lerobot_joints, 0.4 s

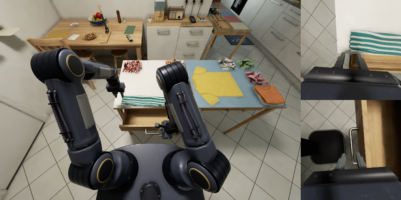R joints -35 69 -31 136 -48 -37 -25, 284 -71 792, 8 35 -93, 100 0 9, 32. L joints -10 43 -16 92 -13 46 5, 513 226 926, 0 1 -100, -3 -100 -1, 37. Torso joints 570. Base. Head 0 56. Camera 44 1 1572, 56 0 -83, 0 -100 0
{"right_j1.pos": -35.1, "right_j2.pos": 68.6, "right_j3.pos": -30.8, "right_j4.pos": 136.5, "right_j5.pos": -48.1, "right_j6.pos": -37.5, "right_j7.pos": -25.1, "right_grip.pos": 29, "left_j1.pos": -9.5, "left_j2.pos": 43.0, "left_j3.pos": -15.9, "left_j4.pos": 92.0, "left_j5.pos": -13.4, "left_j6.pos": 46.0, "left_j7.pos": 5.1, "left_grip.pos": 34, "t1.pos": 570.3, "forward.pos": 0.0, "left.pos": 0.0, "turn_left.pos": 0.0, "pan.pos": -0.1, "tilt.pos": 56.1}

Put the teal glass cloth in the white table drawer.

{"right_j1.pos": -36.7, "right_j2.pos": 55.7, "right_j3.pos": -30.4, "right_j4.pos": 139.4, "right_j5.pos": -54.4, "right_j6.pos": -24.2, "right_j7.pos": -13.8, "right_grip.pos": 32, "left_j1.pos": -9.5, "left_j2.pos": 44.5, "left_j3.pos": -15.8, "left_j4.pos": 91.0, "left_j5.pos": -13.1, "left_j6.pos": 45.7, "left_j7.pos": 5.9, "left_grip.pos": 34, "t1.pos": 570.3, "forward.pos": 0.2, "left.pos": -0.1, "turn_left.pos": 0.0, "pan.pos": -0.1, "tilt.pos": 56.1}
